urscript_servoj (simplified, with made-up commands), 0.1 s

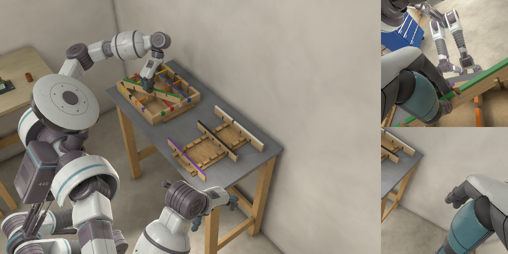R joints -33 68 118 123 102 -97 13, 377 -582 297, 0 0 -100, 100 0 0, 119, tips 21 -14 152, 30 130 154, 6 130 155. L joints 128 52 -78 95 130 -113 -100, 645 265 142, 1 -2 -100, 91 42 0, 3, tips 22 -46 152, 33 -69 154, 10 -69 154. Torso joints 275. Base. Camera -39 -1067 1366, 40 57 -72, 81 -59 -2
right: servoj([-0.5776, 1.1879, 2.0647, 2.1391, 1.7834, -1.7016, 0.2262])
right: rq_move(0)
right: set_thumb([0.021, -0.014, 0.152])
right: set_index([0.030, 0.130, 0.154])
right: set_middle([0.006, 0.130, 0.155])
left: servoj([2.2378, 0.9118, -1.3577, 1.6653, 2.2704, -1.9647, -1.7508])
left: rq_move(249)
left: set_thumb([0.022, -0.046, 0.152])
left: set_index([0.033, -0.069, 0.154])
left: set_middle([0.010, -0.069, 0.154])
set_torso([0.275])
set_base([0.000, 0.000, 0.0000])

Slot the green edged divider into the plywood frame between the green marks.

right: servoj([-0.5743, 1.1939, 2.0777, 2.1323, 1.7881, -1.7129, 0.2273])
left: servoj([2.3851, 0.9237, -1.5494, 1.6626, 2.2897, -2.0183, -1.9580])
left: rq_move(255)
left: set_thumb([0.025, -0.073, 0.141])
left: set_index([0.031, -0.056, 0.149])
left: set_middle([0.008, -0.056, 0.147])
set_torso([0.270])
set_base([0.000, 0.000, -0.0001])
